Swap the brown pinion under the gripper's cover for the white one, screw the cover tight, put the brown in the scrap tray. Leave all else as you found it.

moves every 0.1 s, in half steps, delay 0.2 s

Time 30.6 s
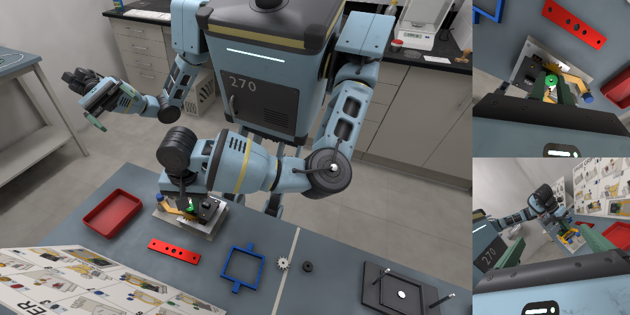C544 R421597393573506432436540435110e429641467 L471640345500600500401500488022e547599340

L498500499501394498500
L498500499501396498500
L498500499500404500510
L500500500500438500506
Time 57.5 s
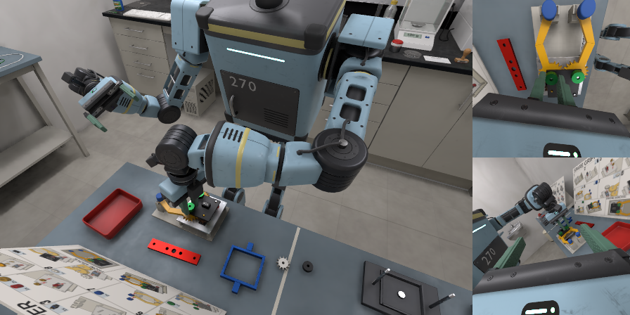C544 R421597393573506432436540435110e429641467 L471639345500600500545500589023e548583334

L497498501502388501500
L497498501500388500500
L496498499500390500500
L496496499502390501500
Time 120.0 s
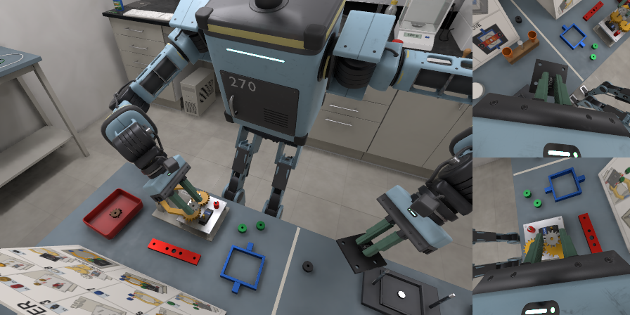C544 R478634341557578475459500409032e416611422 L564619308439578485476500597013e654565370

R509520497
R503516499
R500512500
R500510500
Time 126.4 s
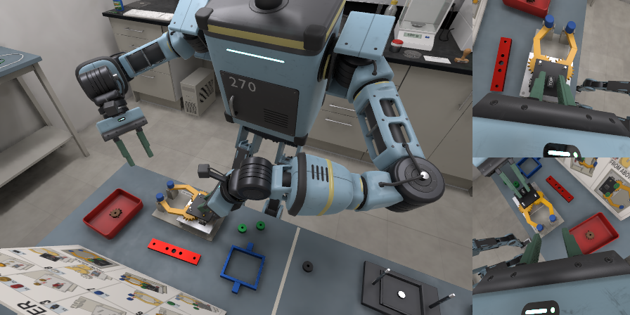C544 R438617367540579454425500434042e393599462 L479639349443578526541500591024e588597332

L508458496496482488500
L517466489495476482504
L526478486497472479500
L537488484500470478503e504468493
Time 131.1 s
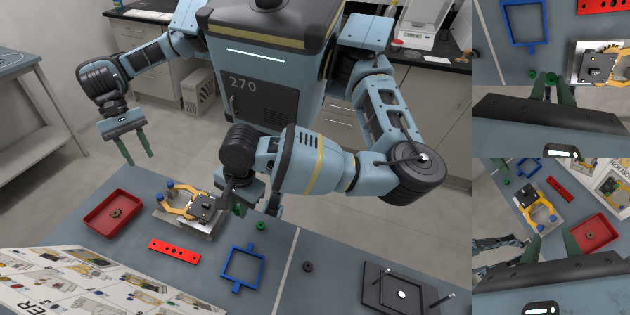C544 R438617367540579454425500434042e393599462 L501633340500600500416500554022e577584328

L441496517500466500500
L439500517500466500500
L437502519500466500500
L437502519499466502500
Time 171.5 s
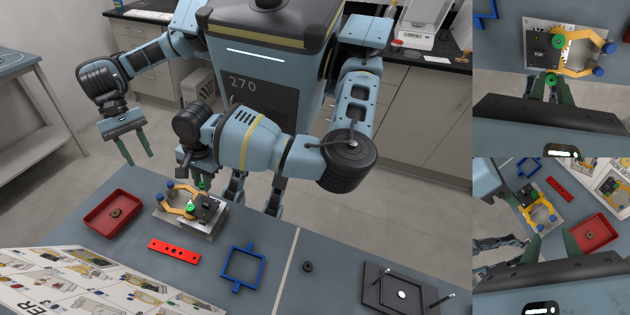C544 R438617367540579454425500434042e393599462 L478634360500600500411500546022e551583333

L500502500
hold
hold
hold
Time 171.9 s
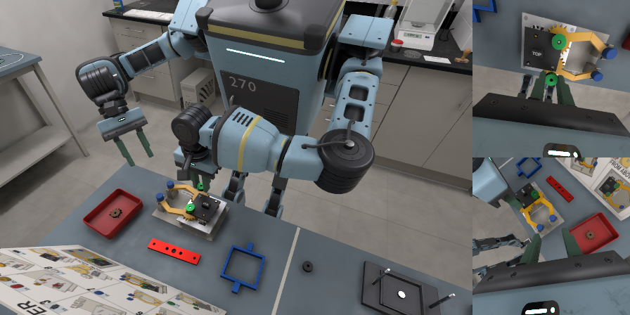C544 R438617367540579454425500434042e393599462 L478635360500600500410500543022e550582333

L495504489
L492508480
L494510484
L497510493
L498510499
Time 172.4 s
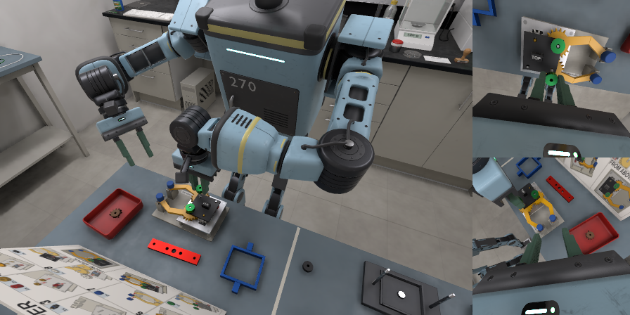C544 R438617367540579454425500434042e393599462 L477636358500600500410500543022e550582333

L500508500
hold
L500502500
hold
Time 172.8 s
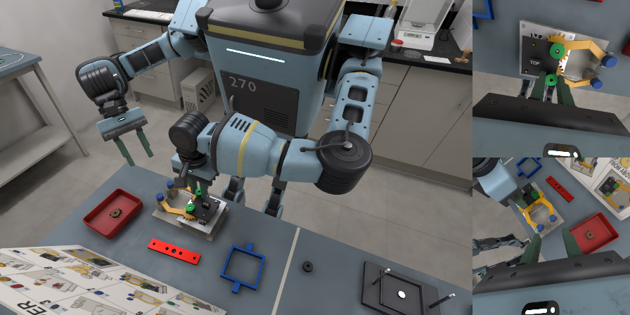C544 R438617367540579454425500434042e393599462 L476638357500600500410500543022e550583333

hold
L500504500
L500508500500506500500
L500508500500544500500
L500504500500586500500
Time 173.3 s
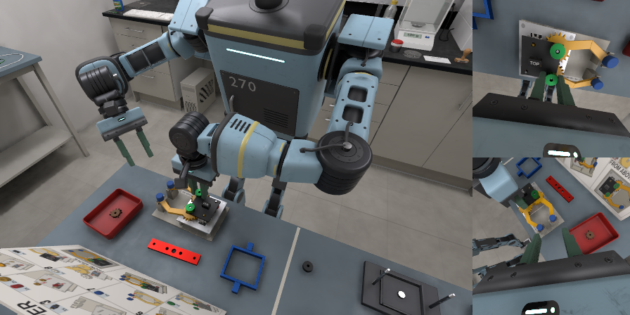C544 R438617367540579454425500434042e393599462 L476639357500600500410500545022e550584333

L500504500500606500500
L500504500500610500500
L500504500500610500500
L500504500500610500500
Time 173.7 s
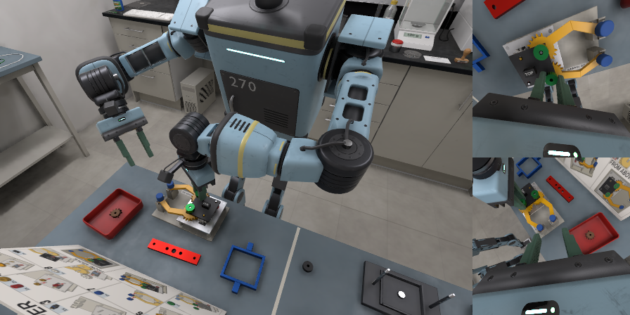C544 R438617367540579454425500434042e393599462 L476639357500600500462500592022e550582333

L500504500500608500500
L499504502498608499500
L499504502498610499500
L499504502500612500500
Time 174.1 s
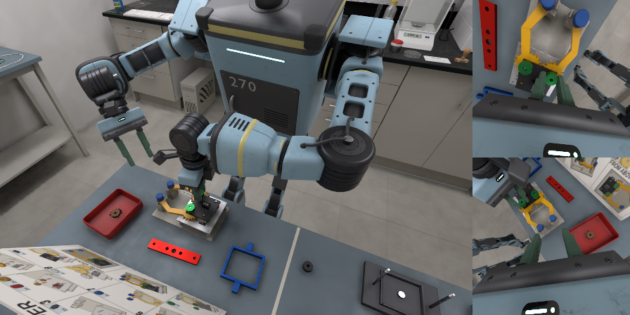C544 R438617367540579454425500434042e393599462 L476639357500600500541500591022e550580333

L499504502500610500500
L499504502500610500500
L499504502500610500500
L499504502500610500500e498486499
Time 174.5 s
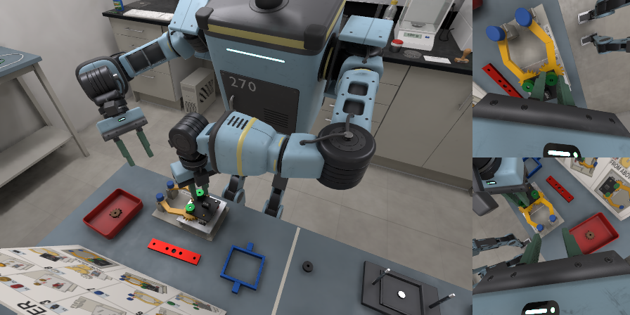C544 R438617367540579454425500434042e393599462 L476639357500600500595500532022e550578333

L499504502500612500500
L499504502500612500500
L501504503500608500500
L501504503500610500500
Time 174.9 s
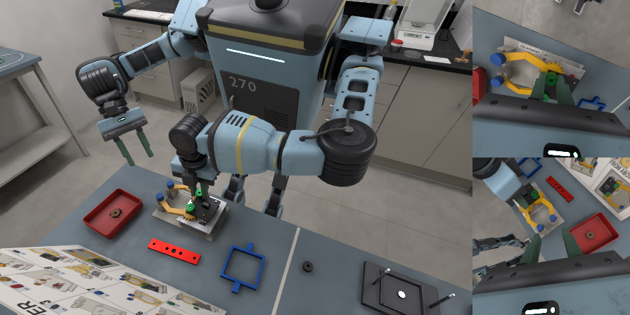C544 R438617367540579454425500434042e393599462 L476640357500600500588500452022e549576333

L502504501500612500500
L502504501500610500500
L502504501500610500500
L502504501500602500510
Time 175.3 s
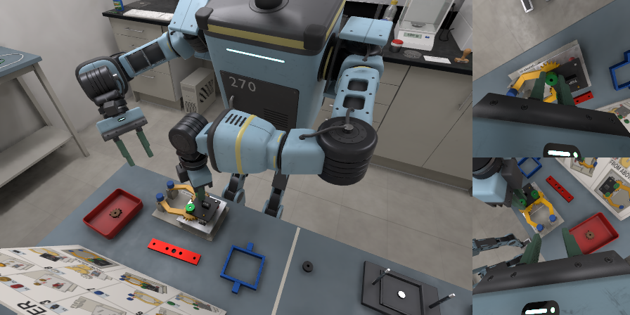C544 R438617367540579454425500434042e393599462 L476640357500600500534500406022e549575332

L502504501500564500506
L500502500500516500500
L500500500500458500500
L500500500500412500500
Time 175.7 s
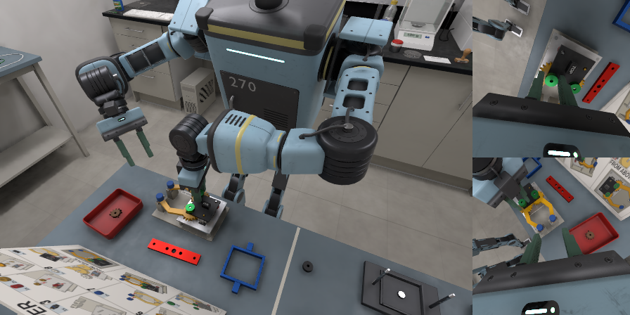C544 R438617367540579454425500434042e393599462 L476640357500600500477500403028e549574332

L500500500500392500500
L500500500500388500500e499498502
L500500500500390500500
L498498499500390500500
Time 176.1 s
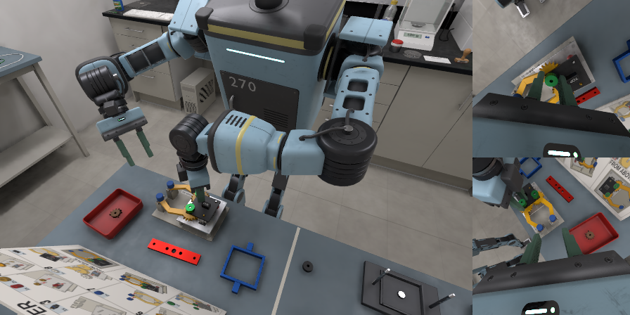C544 R438617367540579454425500434042e393599462 L476640357500600500540500408028e549575332

L500500500500390500500
L500500500500390500500
L500500500500390500500
L500500500500390500500
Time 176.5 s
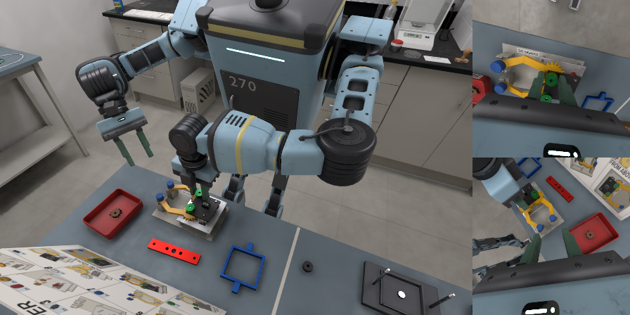C544 R438617367540579454425500434042e393599462 L476640357500600500598500478028e549576333

L500500500500388500500
L500500500500390500500
L500500500500390500500
L500500500500390500500
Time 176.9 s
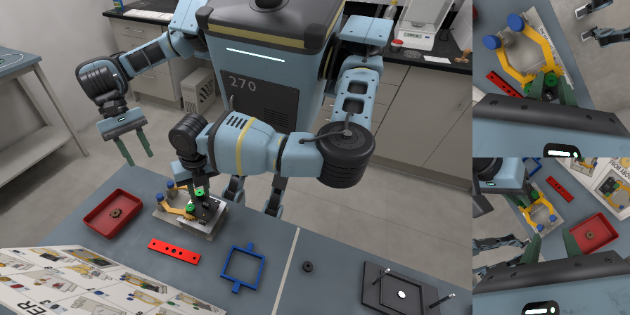C544 R438617367540579454425500434042e393599462 L476640357501600500582499558028e549578333

L500500500499390502500
L500500500499390502500
L500500500500390500500
L500500500500390500500
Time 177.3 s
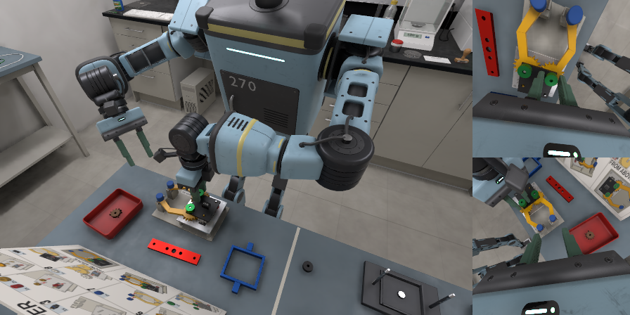C544 R438617367540579454425500434042e393599462 L476640357500600500512500599028e550580333

L500502500500388500500
L500502500500388500500e500506500
L500500500500390500500
L502498501500392500500
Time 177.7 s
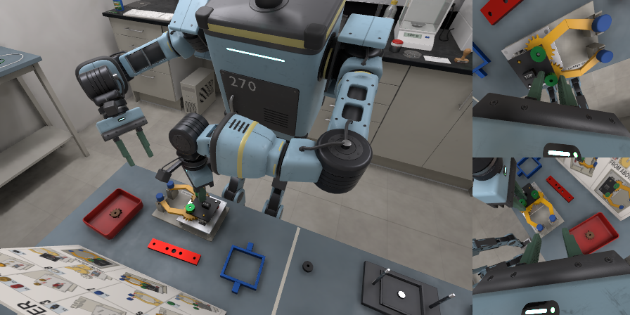C544 R438617367540579454425500434042e393599462 L476640357500600500442500582028e550583333

L502498501500392500500
L500502500500388500500
L498502499500388500500
L500500500500390500500
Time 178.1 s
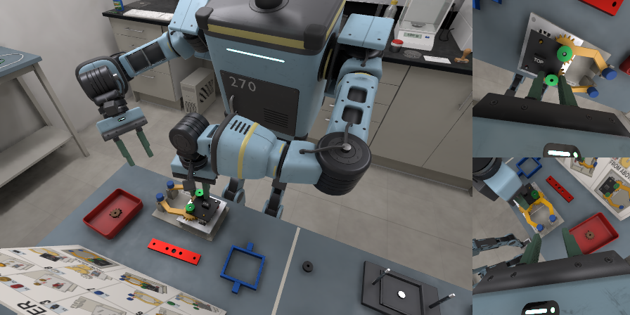C544 R438617367540579454425500434042e393599462 L476640357500600500400500502028e550585334

L499500502500392500500
L500500500500398500500
L500500500500436500500
L500500500500476500500
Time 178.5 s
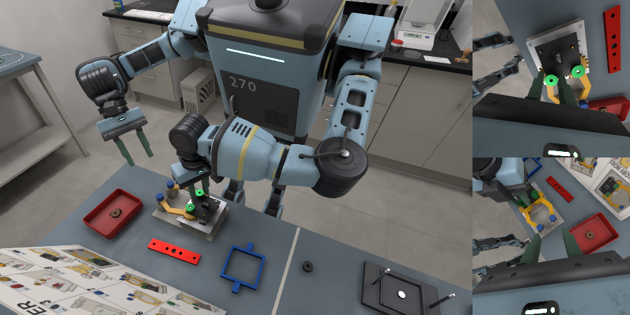C544 R438617367540579454425500434042e393599462 L476640357500600500429500429028e550589335

hold
hold
L500500500500502500472
hold
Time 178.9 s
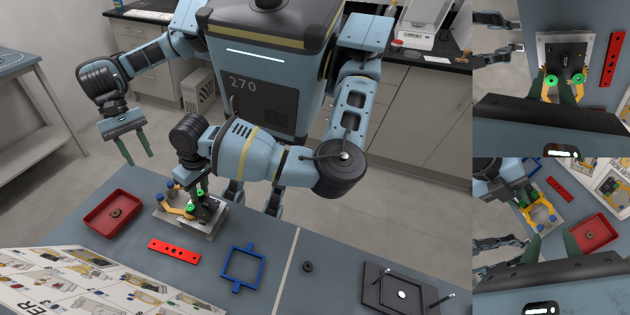C544 R438617367540579454425500434042e393599462 L476640357500600500437500422028e550590335

L500500500500500500500
hold
L500500500500508500500
L500500500500546500500
L500500500500588500500
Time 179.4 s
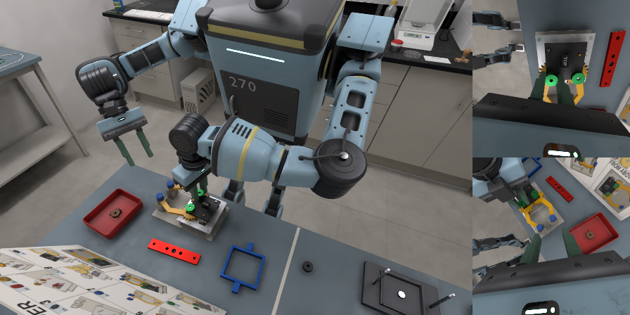C544 R438617367540579454425500434042e393599462 L476640357500600500437500423022e550589335

L500500500500606500500
L500500500500610500500
L500500500500610500500
L500500500500610500500
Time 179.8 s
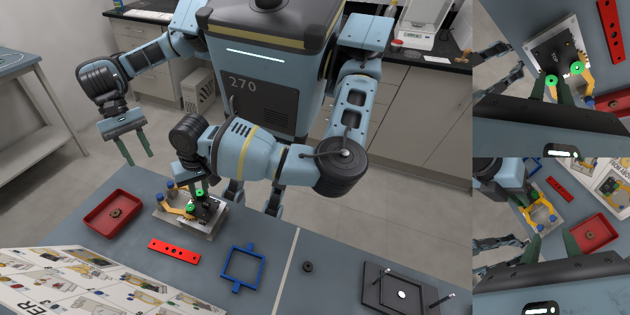C544 R438617367540579454425500434042e393599462 L476640357500600500403500476022e550587334

L500500500500610500500
L500500500500610500500
L500500500500612500500e501480496
L500500500500610500500
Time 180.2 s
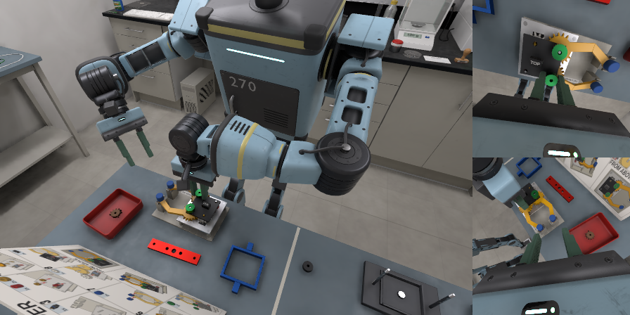C544 R438617367540579454425500434042e393599462 L476640357501600500412501547022e550584334

L500500500500610500500
L500500500500610500500
L500500500500610500500
L500500500500612500500
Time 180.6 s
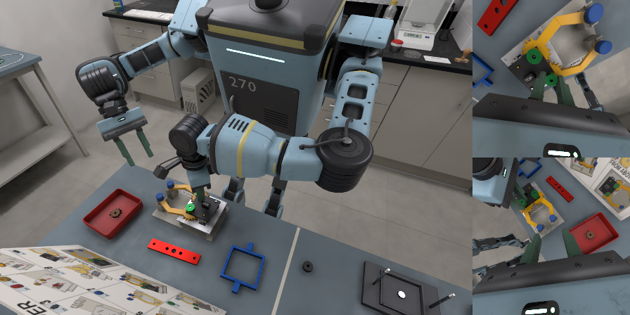C544 R438617367540579454425500434042e393599462 L476640357501600500476500597022e550581333

L500500500500612500500
L500500500500612500500
L499500502500610500500
L499500502500610500500
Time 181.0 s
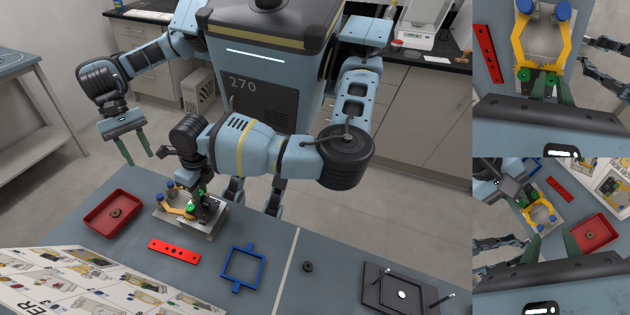C544 R438617367540579454425500434042e393599462 L476640357500600500564500577022e550579333

L499500502500610500500
L500500500500612500500
L500500500500612500500
L500500500500610500500
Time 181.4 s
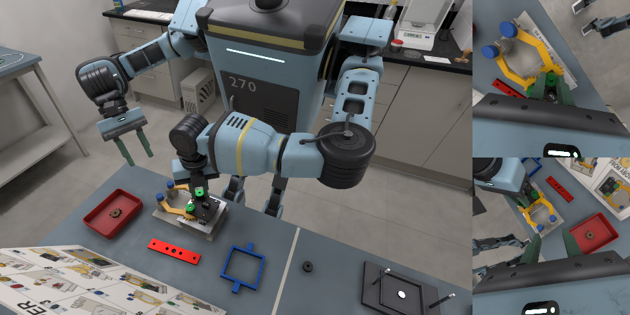C544 R438617367540579454425500434042e393599462 L476640357500600500600500504022e550577333

L500500500500610500500e497486501
L500500500500610500500
L500500500498612499500
L500500500498612499500
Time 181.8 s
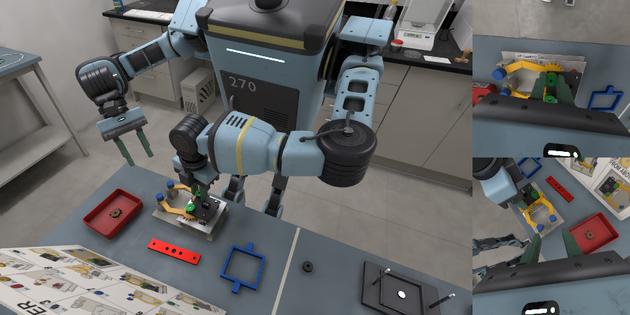C544 R438617367540579454425500434042e393599462 L476640357500600500570500429022e549575333

L500500500500610500500
L500500500500602500510
L500500500500564500506
L500500500500524500500
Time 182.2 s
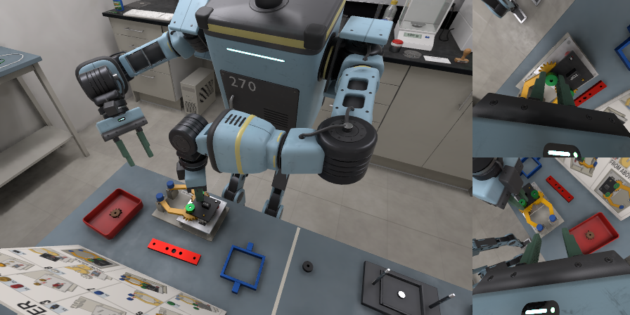C544 R438617367540579454425500434042e393599462 L476640357500600500495500400022e549574333

hold
L500500500500492500500
L500500500500452500500
L500500500500412500500
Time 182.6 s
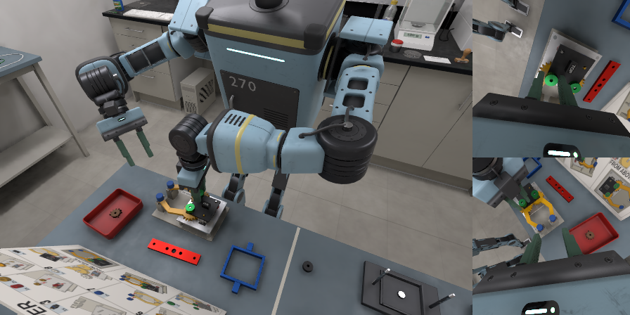C544 R438617367540579454425500434042e393599462 L476640357500600500476500403028e549574333

L500500500500392500500
L500500500500388500500
L500500500500388500500
L500500500500390500500
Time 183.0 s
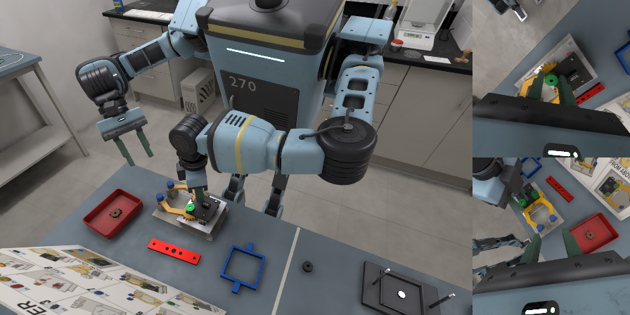C544 R438617367540579454425500434042e393599462 L476640357500600500540500408028e549575333

L500500500500390500500e500500500
L500500500500390500500
L500500500500390500500
L500500500500390500500
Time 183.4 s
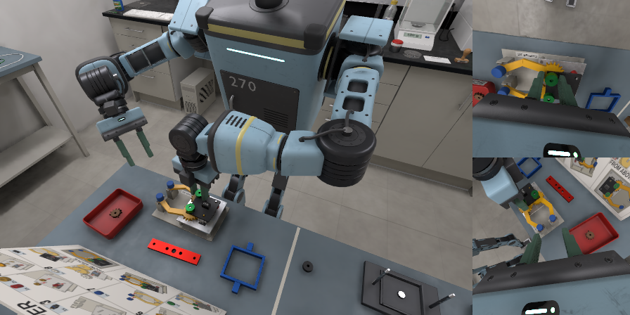C544 R438617367540579454425500434042e393599462 L476640357500600500595500468028e549576333

L500500500500390500500
L500500500500388500500
L500500500500388500500
L500500500500388500500
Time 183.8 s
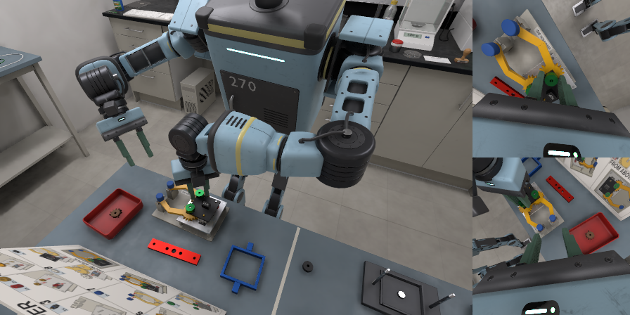C544 R438617367540579454425500434042e393599462 L476640357501600500592499539028e549577333

L500500500499390502500
L500500500499390502500
L500500500500390500500
L500500500500388500500
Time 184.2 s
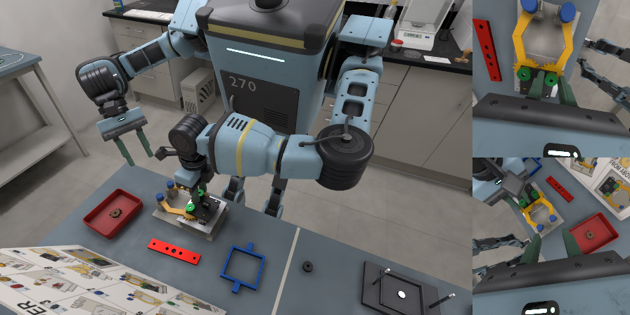C544 R438617367540579454425500434042e393599462 L476640357500600500523500597028e550580333

L500502500500390500500
L502502501500390500500e503506499
L500500500500390500500
L500498500500390500500
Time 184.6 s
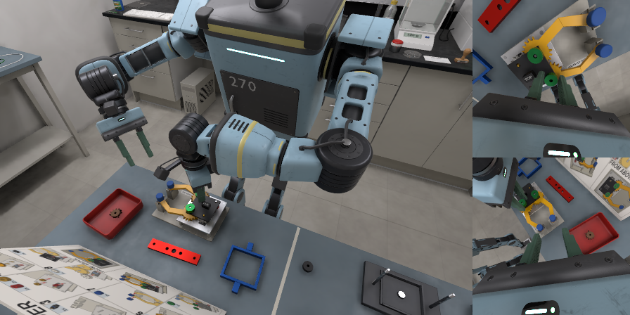C544 R438617367540579454425500434042e393599462 L476640357500600500452500588028e550583333

L500500500500388500500
L500502500500390500500
L500500500500392500500
L500500500500392500500
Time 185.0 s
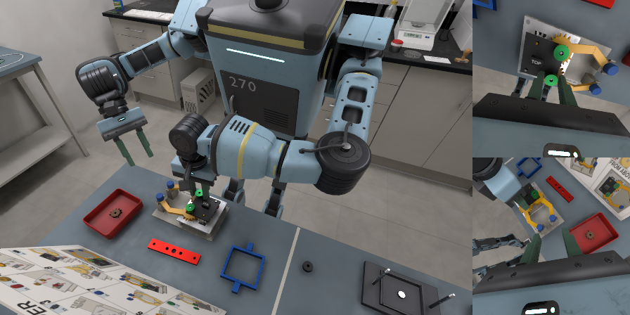C544 R438617367540579454425500434042e393599462 L476640357501600500403501522028e550585334

L500500500500390500500
L500500500500396500500
L500500500500434500500
hold
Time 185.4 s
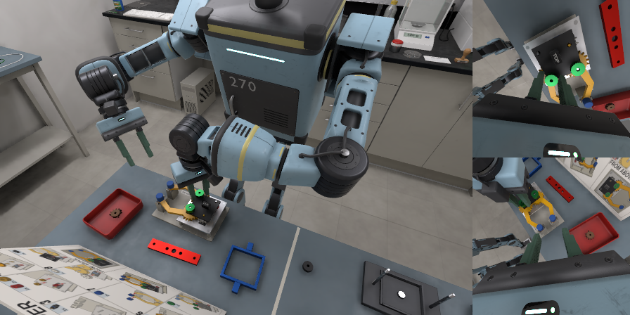C544 R438617367540579454425500434042e393599462 L476640357500600500423500436028e550589335

L500500500
hold
L500500500500500500500
L500500500
L500500500500500500472
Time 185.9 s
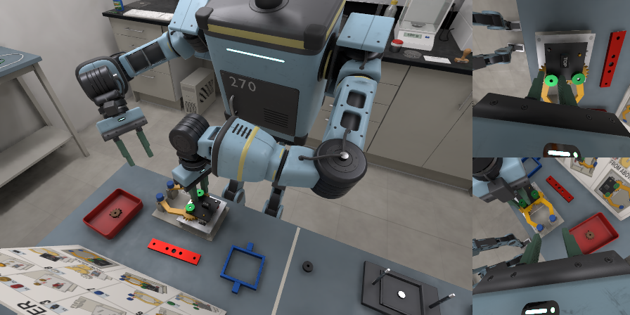C544 R438617367540579454425500434042e393599462 L476640357500600500437500422028e550590335

hold
hold
hold
L500500500500526500500
L500500500500570500500
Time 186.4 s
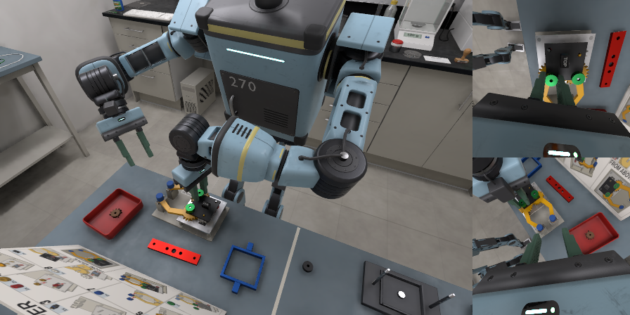C544 R438617367540579454425500434042e393599462 L476640357500600500437500422022e550590335

L500500500500600500500
L500500500500608500500
L500500500500610500500
L500500500500612500500
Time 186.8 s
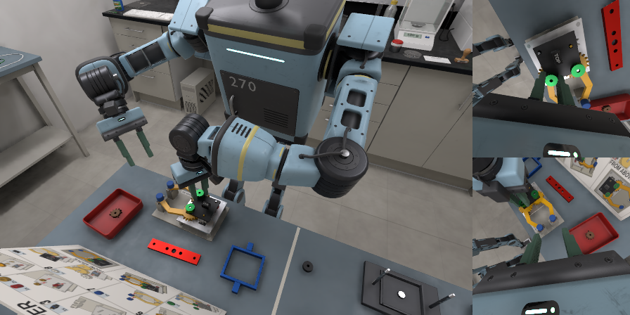C544 R438617367540579454425500434042e393599462 L476640357500600500406500466022e550587334

L500500500500610500500
L500500500500610500500
L500500500500610500500e498480496
L500500500500610500500
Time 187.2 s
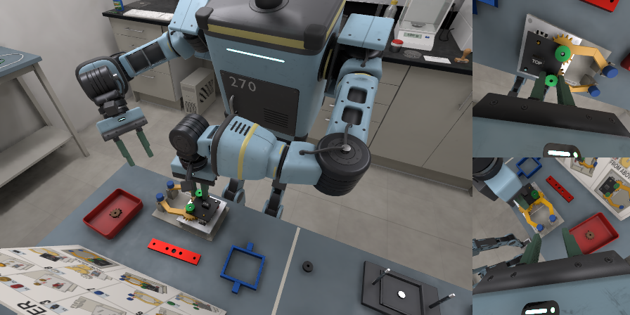C544 R438617367540579454425500434042e393599462 L476640357500600500412500547022e550584334

L500500500500610500500
L500500500500610500500
L500500500500612500500
L500500500499610502500
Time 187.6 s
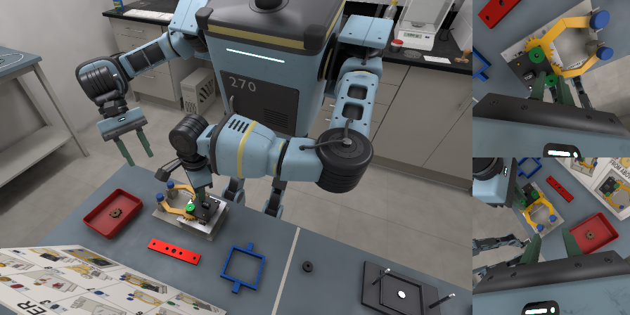C544 R438617367540579454425500434042e393599462 L476640357500600500476500597022e550581333

L500500500499610502500
L500500500500612500500
L500500500498612499500
L500500500498610499500
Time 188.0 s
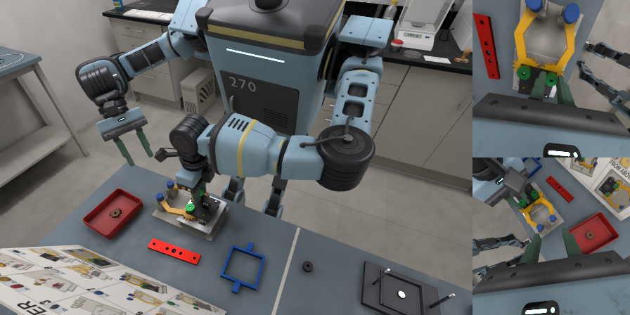C544 R438617367540579454425500434042e393599462 L476640357500600500556500583022e550579333

L500500500500610500500
L500500500500612500500
L500500500500610500500e498486499
L500500500500610500500
